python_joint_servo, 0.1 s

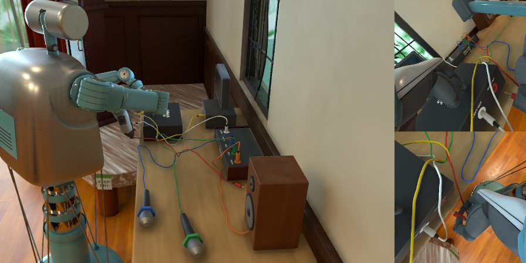R joints 75 0 -99 93 -125 89 53, 423 57 32, 61 35 -71, -43 -61 -67, 0, tips 17 36 106, 19 56 108, 7 45 63. L joints 54 26 -51 87 79 -57 -31, 520 25 99, 0 -27 -96, -34 91 -26, 0, tips 21 -44 80, 17 -47 124, 7 -44 75. Torso joints 302. Base. Camera -547 -1258 862, 65 61 -46, 68 -73 1
right.servo_j([1.318, 0.004, -1.734, 1.631, -2.184, 1.555, 0.930])
right.gripper.move(0.000)
right.move_thumb(0.017, 0.036, 0.106)
right.move_index(0.019, 0.056, 0.108)
right.move_middle(0.007, 0.045, 0.063)
left.servo_j([0.947, 0.453, -0.892, 1.526, 1.386, -0.999, -0.533])
left.gripper.move(0.000)
left.move_thumb(0.021, -0.044, 0.080)
left.move_index(0.017, -0.047, 0.124)
left.move_middle(0.007, -0.044, 0.075)
torso.move(0.302)
base.move(0.000, 0.000, 0.000)

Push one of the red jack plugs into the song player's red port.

right.servo_j([1.311, 0.059, -1.679, 1.629, -2.123, 1.508, 0.883])
right.move_thumb(0.020, 0.054, 0.095)
right.move_index(0.023, 0.038, 0.096)
left.servo_j([0.946, 0.452, -0.893, 1.523, 1.386, -0.998, -0.535])
left.move_index(0.017, -0.048, 0.125)
